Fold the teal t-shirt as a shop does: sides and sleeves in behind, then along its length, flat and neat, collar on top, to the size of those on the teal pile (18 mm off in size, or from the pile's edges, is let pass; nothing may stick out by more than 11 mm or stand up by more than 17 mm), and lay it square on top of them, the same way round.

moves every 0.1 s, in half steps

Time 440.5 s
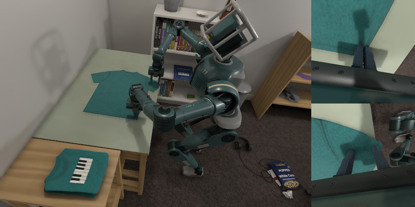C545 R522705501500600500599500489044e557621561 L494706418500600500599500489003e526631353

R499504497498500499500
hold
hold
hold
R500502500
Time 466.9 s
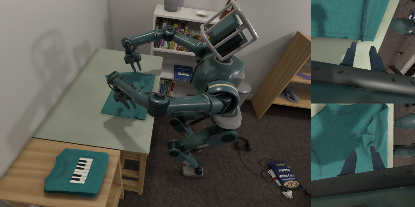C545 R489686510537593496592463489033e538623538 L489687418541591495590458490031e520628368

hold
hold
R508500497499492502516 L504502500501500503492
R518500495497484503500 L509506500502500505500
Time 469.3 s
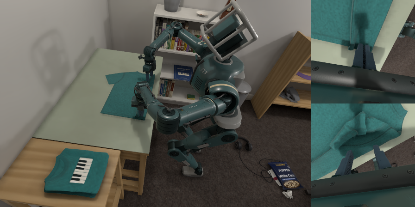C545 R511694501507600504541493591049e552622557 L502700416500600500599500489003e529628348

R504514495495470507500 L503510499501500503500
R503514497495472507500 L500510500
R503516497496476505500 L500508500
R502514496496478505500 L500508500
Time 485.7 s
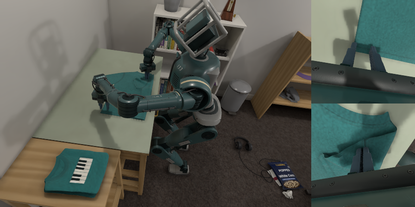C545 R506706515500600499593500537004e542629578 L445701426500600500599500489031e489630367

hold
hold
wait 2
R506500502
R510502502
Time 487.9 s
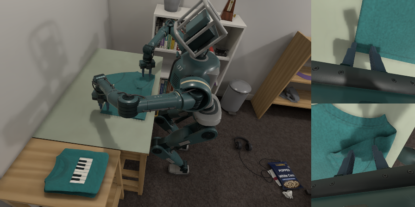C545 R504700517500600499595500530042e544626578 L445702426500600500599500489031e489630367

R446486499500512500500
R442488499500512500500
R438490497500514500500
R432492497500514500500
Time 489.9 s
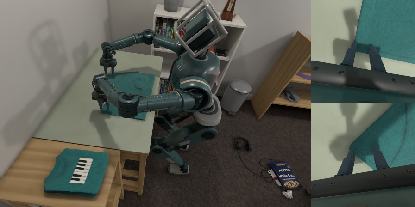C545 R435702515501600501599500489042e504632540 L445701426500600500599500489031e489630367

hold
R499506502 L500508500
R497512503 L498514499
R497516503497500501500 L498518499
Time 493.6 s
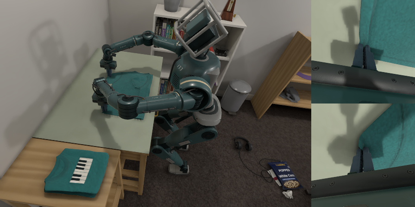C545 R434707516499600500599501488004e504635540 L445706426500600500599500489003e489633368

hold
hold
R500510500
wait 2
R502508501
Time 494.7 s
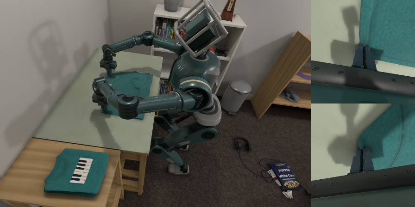C545 R434707516499600500599501488004e504635540 L445706426500600500599500489003e489633367

R502508501 L500508500
hold
hold
R502488501 L501498498499500502500
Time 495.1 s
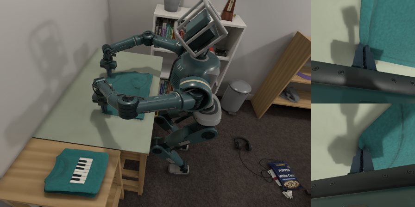C545 R434707516499600500599501489004e504635540 L445706426500600500599500489003e489633367

R504470500502500501500 L503490499499500506500
R507456499501500503500 L503484499500500509500
R511456500501500503500 L503482499500500509500
R513458499500500504500 L504484500500500509500
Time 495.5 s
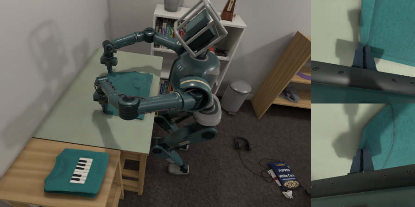C545 R436698515497600501599503489004e505630543 L446703426494600500599506489003e490631365

R518456499500500504500 L506484501502500512500
R525454498499500506500 L509484500502500512500
R529456497501500507500 L510484498502502512500
R534460497501500507500 L512486497501500513500
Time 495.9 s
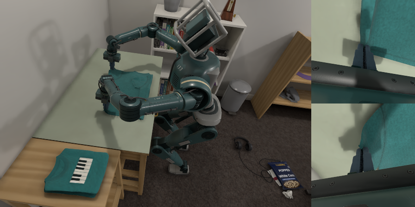C545 R442689515492600501599508489004e510624550 L447700426485599502598515488003e491629361

R541460496502500505500 L516486498501500513500
R546464494499500506500 L518488499501500513500
R548470495499500506500 L518488499503500514500
R553476494501500507500 L518492499503500514500
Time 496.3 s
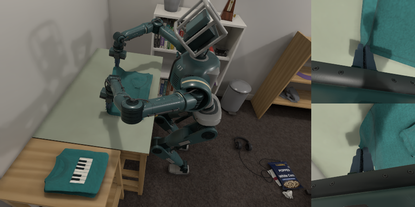C545 R450682514488599501599512489004e517619557 L451697425476597503597524489003e494627357

R555480493501500507500e537478531 L519494497500500515500e511488485
R557486494501500507500 L519496497500500515500
R556492496499502506500 L520498500502500516500
R554498495501502507500 L519502497503500514500
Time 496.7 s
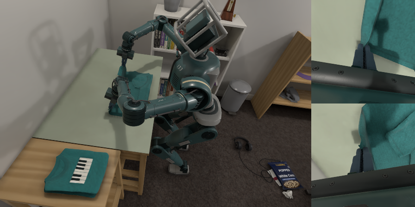C545 R462679513482598502598518489004e525616564 L455696425465594503593535489003e496626354

R553504494501500507500 L519500497503500514500
R553508494501500507500 L518502499502500516500
R550510495501500507500 L515504500500500515500
R548514495501500507500 L514506497501500513500
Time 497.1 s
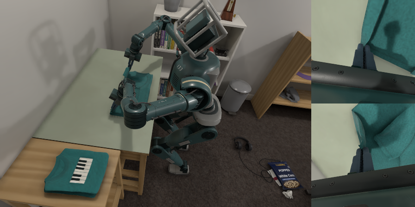C545 R475680511476597503596525489004e531616569 L459697424454589505588546490003e498627351

R545518496499500506500 L514506497503500514500
R542522494499500506500 L513506499503500514500
R537524494501500507500e513504510 L511506500501500513500
R535526495501500507500 L510508498501500513500
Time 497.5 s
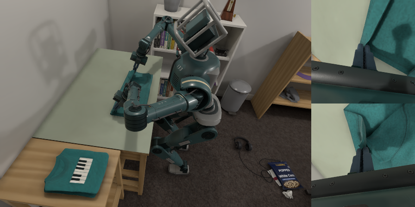C545 R483685510470595504595530489004e535618572 L462698424445584506583555491003e498629350

R532526496499500506500 L510508498501500513500
R527528499500500504500 L509508500502500512500
R522528499502500505500 L508506501502502512500
R519528497501500507500 L507508499500500511500
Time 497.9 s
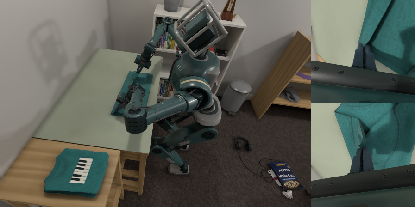C545 R489691509466594504593534490004e537621574 L464700424438578507578562491003e498631349

R516528498 L505506498500500509500
R513524499500500504500 L504506502500500509500e496502505
R511520500 L504506500501500507500
R506512501 L502502501500500504500
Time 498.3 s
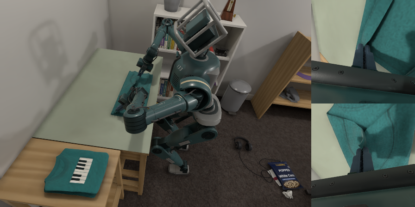C545 R492696509464593504593536490004e537624574 L464701424434575507574566492003e498633350

hold
hold
hold
R500504500 L503502499
R503508499 L507502499
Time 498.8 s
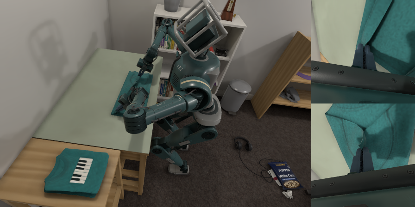C545 R492697509464593504593536490004e537624574 L465701424434575507574567492003e498633350

R504510500 L510502498
R504510500 L510502498
R504510500 L512502498
R505512498 L511502500
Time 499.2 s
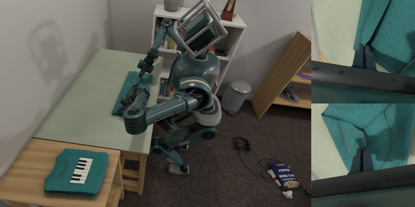C545 R493699509464593504593536490004e537625574 L467701423434575507574567492003e498633349

R504510500 L509502500
R504508500 L507502499
hold
R500502500
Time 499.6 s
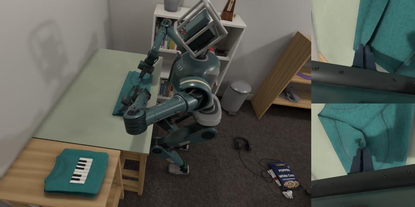C545 R494700509464593504593536490004e536626574 L468702423434575507574567492003e498634349

hold
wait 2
R503500499499502497500 L502500501502502501500
R507502499498502495500
R507502499499500493500e500492500 L502500501
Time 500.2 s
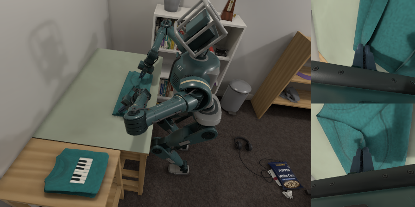C545 R494700509466594504593534489004e536626574 L468702423434574508574567492003e498634349

R506502501499500493500e499492497
hold
hold
hold
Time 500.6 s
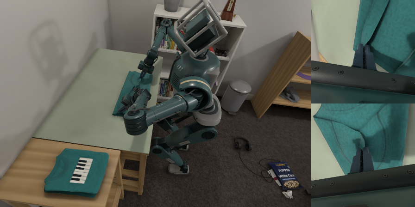C545 R495701509469595503594531489004e536625574 L469702423434574508574567491003e498634349

R500500500500500500536 L500500500500500500529
hold
hold
hold
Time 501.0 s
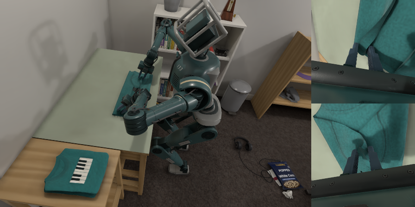C545 R495701509469595503594531489029e536625574 L469702423434574508574567491027e498634349

hold
hold
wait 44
R503500499501500498500 L503500499
R505498498500500496500 L506498501499500497500
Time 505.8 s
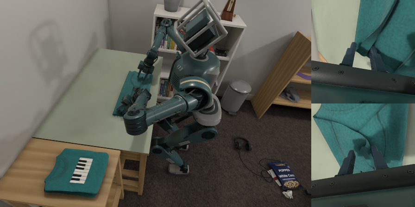C545 R495701509469595504594531489040e536625574 L469702423434574508574567491032e498634349

R507496499499500493500 L509494500499500493500
R509496500500500491500 L512492498500500491500
R511494500498498490500 L514490497498498488500
R512492498498498488500 L514490497497498486500
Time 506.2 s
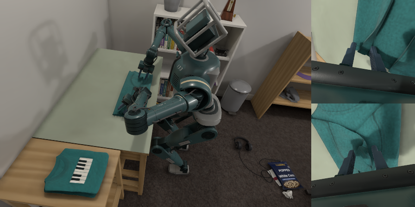C545 R497700508475597503596525489040e536625574 L471700423438578507578562491032e499632348

R513490499499500487500 L514488497498500484500
R513486499500500485500 L516486494498500480500
R515482500498500484500 L518482495498500475500
R515478500498500484500 L519478497497500472500
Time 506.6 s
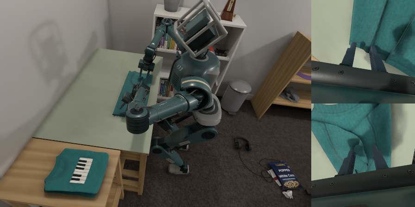C545 R500697508486599502598514489040e537623574 L475697422451587506586549490032e500628347

R514476502497500486500 L517478496497500471500
R513476501499500487500 L518480495497500471500
R513476501499500487500 L515480496497500472500
R509480500498500488500 L512482497498500475500
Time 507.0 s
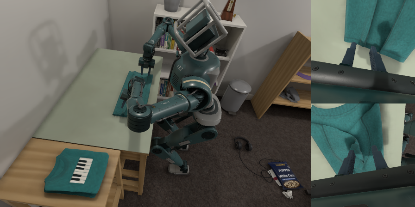C545 R503692508496600500599504489040e538621574 L478692421470595503595530489032e502624346

R508484501500500491500 L512486498498500480500
R504492500500500496500
hold
hold
hold
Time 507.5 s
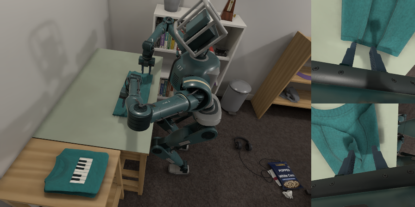C545 R504689508500600500599500489040e538620574 L480691421479598502597521489032e502623346

R487502501500500500492
R473504501e487494490
R462504501500500500492e483492488 Le501492503
R460506502500500500492
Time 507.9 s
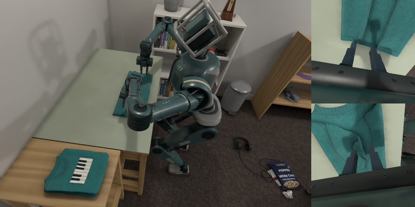C545 R499690509500600500599500489028e536619573 L480691421479598502597521489032e502622346

R457510503500500500492
R456512501500500500492
R461516500500500500492
R467520501500500500493
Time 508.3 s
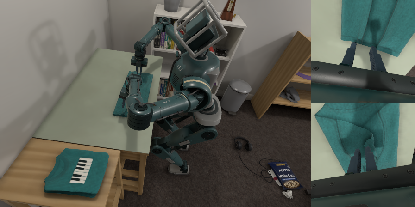C545 R490693509501600500599499489012e531620570 L480691421479598502597522489032e502622346

R473524501499500502496
R476524500
R480522500
R486520498
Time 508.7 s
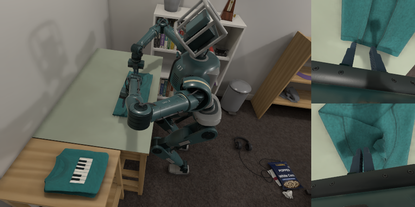C545 R485698509500600500599500489005e528623568 L480691421479598502597522489032e502622346

R492522499
R500524500
R506518501
R513510499
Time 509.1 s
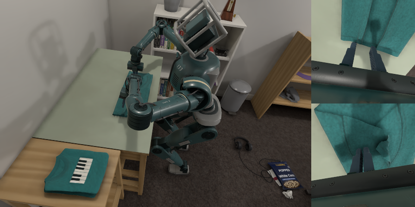C545 R485702509500600500599500489005e527625568 L480691421479598502597522489032e502622346

R522506499
R529502497e507494503
R532500496
R532498496
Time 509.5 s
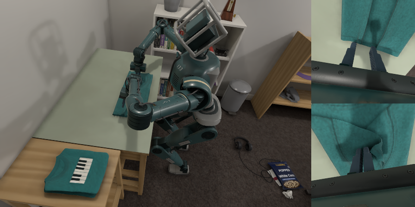C545 R490703508500600500599500489005e528624569 L480691421479598502597522489032e502622346

R534502497
R532502496
R532502496
R532502496
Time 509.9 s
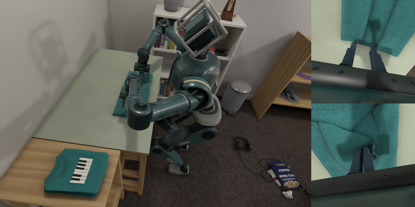C545 R497703508500600500599500489005e531625571 L480691421479598502597521489032e502622346

R532502496
R529502497
R527502499
R525502498
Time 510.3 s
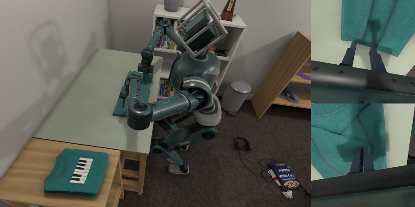C545 R504704507500600500599500489005e533625572 L480691421479598502597521489032e502622346

R516500498
R505500498
hold
R500500500
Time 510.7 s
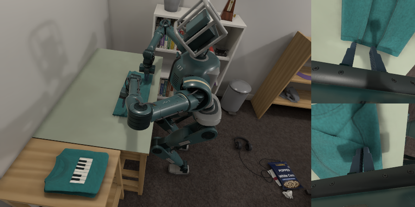C545 R506704507500600500599500489005e534625573 L480691421479598502597522489032e502622346

R500498500500500500537 L500500500500498500510
R500490500 L505500498501494498500
R498482499500498500500 L510498498503488499500
R489474495501492498500 L512498497503482499500
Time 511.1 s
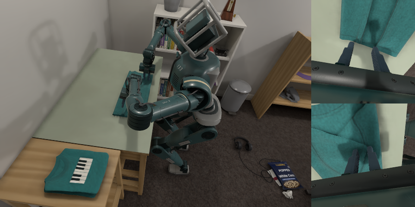C545 R506702507500600500599500489025e534625573 L481691421479598502598521493042e502622346

R478472490501488498500 L514498497503480499500
R470476485498484499500e481482483 L516498498503480499500
R467480481498480499500e477484482 L517498496504478500500
R466482479498478499500e475484478 L517498496505476498500
